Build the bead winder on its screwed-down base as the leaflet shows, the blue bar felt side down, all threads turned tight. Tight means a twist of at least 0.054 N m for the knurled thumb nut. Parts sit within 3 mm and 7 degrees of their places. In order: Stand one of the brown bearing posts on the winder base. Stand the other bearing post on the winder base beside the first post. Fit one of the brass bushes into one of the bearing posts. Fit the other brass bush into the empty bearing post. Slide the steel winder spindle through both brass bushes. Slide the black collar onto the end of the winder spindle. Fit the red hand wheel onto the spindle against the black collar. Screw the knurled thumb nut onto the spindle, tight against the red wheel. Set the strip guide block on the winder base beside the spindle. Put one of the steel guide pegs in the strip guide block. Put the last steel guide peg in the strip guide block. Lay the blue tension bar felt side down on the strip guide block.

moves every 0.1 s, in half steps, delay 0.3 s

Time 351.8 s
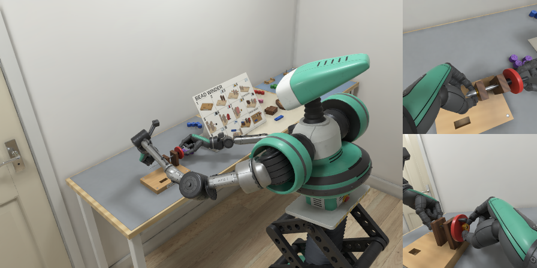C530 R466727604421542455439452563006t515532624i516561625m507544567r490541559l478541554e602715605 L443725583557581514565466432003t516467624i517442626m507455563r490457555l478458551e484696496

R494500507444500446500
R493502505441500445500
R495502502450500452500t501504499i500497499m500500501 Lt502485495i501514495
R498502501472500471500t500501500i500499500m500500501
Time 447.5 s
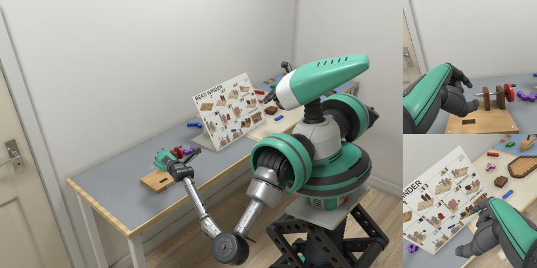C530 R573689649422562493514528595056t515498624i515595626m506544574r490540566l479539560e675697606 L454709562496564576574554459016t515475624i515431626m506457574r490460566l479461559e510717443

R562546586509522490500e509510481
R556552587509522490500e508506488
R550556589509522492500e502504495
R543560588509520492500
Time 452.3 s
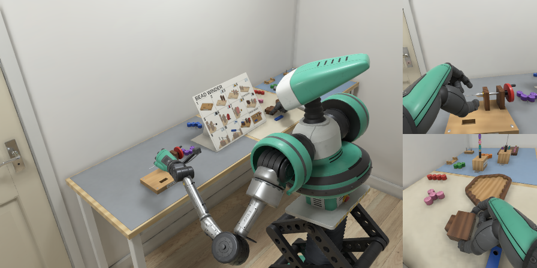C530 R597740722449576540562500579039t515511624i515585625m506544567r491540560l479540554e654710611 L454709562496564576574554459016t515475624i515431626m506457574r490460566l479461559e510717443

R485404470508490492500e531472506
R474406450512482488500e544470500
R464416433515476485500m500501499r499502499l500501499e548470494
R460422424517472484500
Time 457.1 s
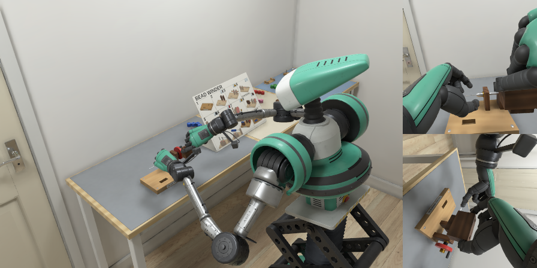C530 R476704572451567556425501433039t515511625i515585625m506545563r490542556l478542551e584686610 L454709562496564576574554459016t515475624i515431626m506457574r490460566l479461559e510717443

hold
B501501500
B505508500
B512521500
B521535500
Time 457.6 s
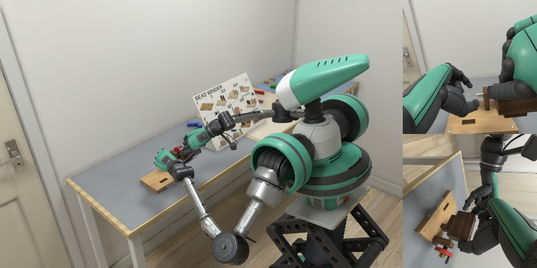C530 R475705571451567556427503432039t515511625i515585625m506545563r490542556l478542551e583686609 L454709562496564576574554459016t515475624i515431626m506457574r490460566l479461559e510717443

R488506497499500498500 B527544500
B528546500
L496502502500500500500 B524540500
L507494501 B518529500
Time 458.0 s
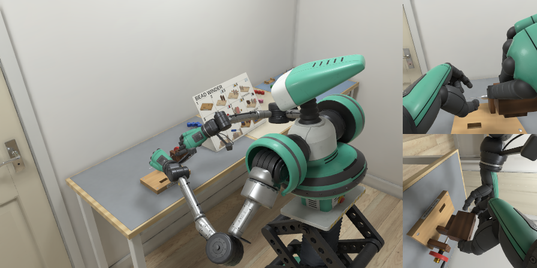C530 R468704569450567555427502432039t515511625i515585625m506545563r490542556l478542551e574686607 L447708561495564576573554459016t515475624i515431626m506457574r490460566l479461559e501717441

B509514500
hold
hold
hold
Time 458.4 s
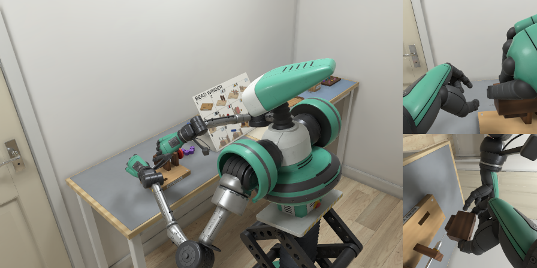C530 R446706564451568555427503432039t515511625i515585625m506545563r490542556l478542551e555686603 L425709556496564577574554459016t515475624i515431626m506457574r490460566l479461559e482717437

hold
hold
hold
hold
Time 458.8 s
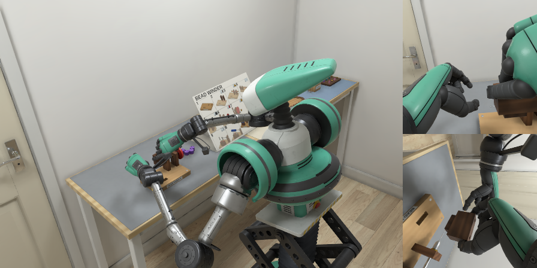C530 R447705565451567555427503432039t515511625i515585625m506545563r490542556l478542551e554686603 L427708556495564576573554459016t515475624i515431626m506457574r490460566l479461559e481717437

hold
hold
hold
R514490518491506504500
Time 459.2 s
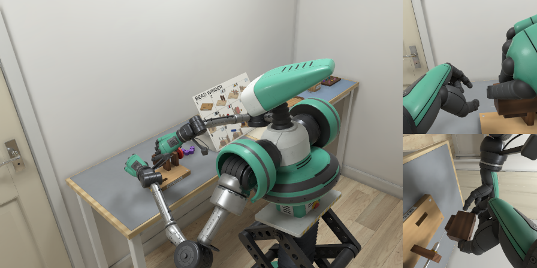C530 R447705565451567555427503432039t515511625i515585625m506545563r490542556l478542551e554686603 L426709556495564576574554459016t515475624i515431626m506457574r490460566l479461559e481717437

R530480539482512508500t499513499r500501499
R543472558475516513500
R548468564473518514500
R550468565471518513500
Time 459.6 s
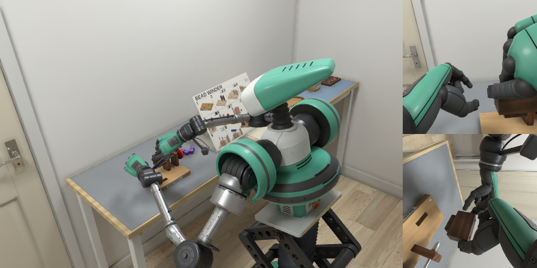C530 R447704565451568554426501432039t515511625i515585625m506545563r490542556l478542551e555686603 L425709556495564576574554459016t515475624i515431626m506457574r490460566l479461559e481717437

R550468563471518513500
R550468563471518513500
R550468563471520513500t502513499e570510524
R548468564471520513500
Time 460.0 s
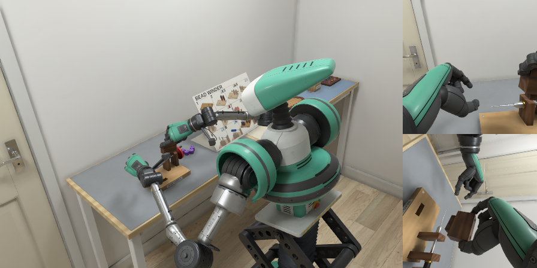C530 R457699577450573547420481444039t514511624i515585625m506545563r490543556l478542551e569691611 L426708556495564576574554459016t515475624i515431626m506457574r490460566l479461559e481717437

R548468564471518513500
R550468563471518515500
R552470564471518515500
R550470565471520513500
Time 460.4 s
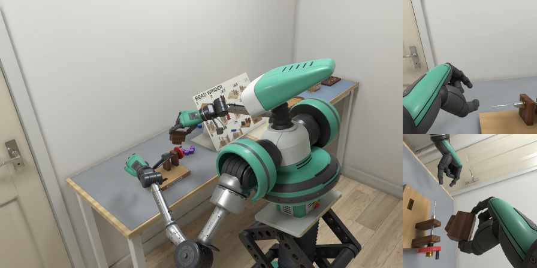C530 R467692590449577538416463461039t515511625i515585625m506545563r490543556l478542551e583694616 L426709556495564576574554459016t515475624i515431626m506457574r490460566l479461559e481717437

R550470563471520513500
R549470562471518513500
R550470563471518513500e565492500
R550468563471518515500e565488498
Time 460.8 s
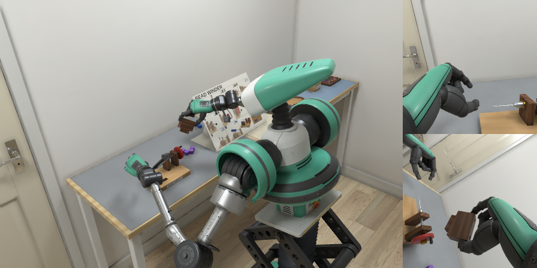C530 R477686603445578528417448482039t515511625i515585625m506545563r490543556l478542551e598696617 L426708556495564576574554459016t515475624i515431626m506457574r490460566l479461559e481717437

R550468563471518515500
R550472563471518513500
R550472563471518513500
R550470563469520514500
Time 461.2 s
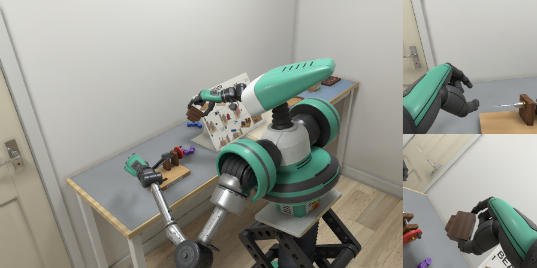C530 R487680616440577519422438505039t515511625i515585625m506545563r490543556l478542551e611694617 L426708556495564576574554459016t515475624i515431626m506457574r490460566l479461559e481717437

R550470563469520514500
R550470563471518513500
R551470561471518515500
R551472563471518515500e547474488
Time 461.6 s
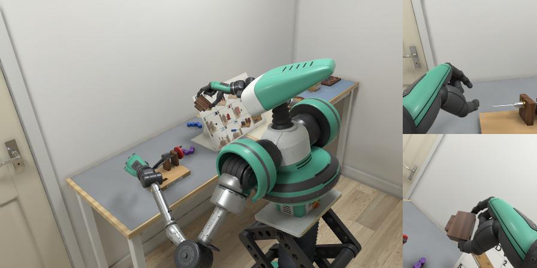C530 R497674628434574511431434529039t515511625i515585625m506545563r490543556l478542551e622692616 L426709556495564576574554459016t515475624i515431626m506457574r490460566l479461559e481717437

R549472562471518513500
R549470562471518513500
R547472558473518512500
R538480547478514510500
